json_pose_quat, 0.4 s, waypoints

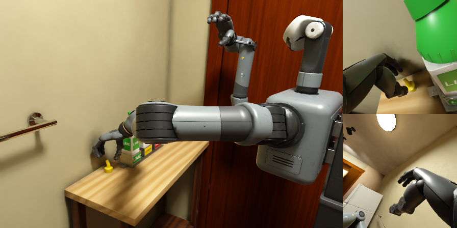R 369 19 572, -18 93 -32, 6 33 94, 68, tips 17 4 124, 27 89 125, 6 89 125, -16 89 121. L 647 325 78, 15 9 -98, -85 -49 -17, 43, tips 17 -17 124, 26 -77 125, 6 -77 125, -15 -77 121. Base. Camera -113 829 521, 63 -73 -28, -75 -66 4
{"right": {"position": [0.369, 0.019, 0.572], "rotation": [0.094, 0.028, -0.811, -0.577], "gripper": 0.068, "thumb": [0.017, 0.004, 0.124], "index": [0.027, 0.089, 0.125], "middle": [0.006, 0.089, 0.125], "ring": [-0.016, 0.089, 0.121]}, "left": {"position": [0.647, 0.325, 0.078], "rotation": [0.076, -0.863, 0.497, -0.042], "gripper": 0.043, "thumb": [0.017, -0.017, 0.124], "index": [0.026, -0.077, 0.125], "middle": [0.006, -0.077, 0.125], "ring": [-0.015, -0.077, 0.121]}, "base": [0.000, 0.000, 0.000]}

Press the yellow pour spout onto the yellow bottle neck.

{"right": {"gripper": 0.069, "index": [0.028, 0.088, 0.125], "ring": [-0.017, 0.089, 0.121]}, "left": {"position": [0.647, 0.325, 0.044], "rotation": [0.071, -0.863, 0.498, -0.043], "gripper": 0.044, "index": [0.027, -0.076, 0.125], "middle": [0.006, -0.078, 0.125]}}
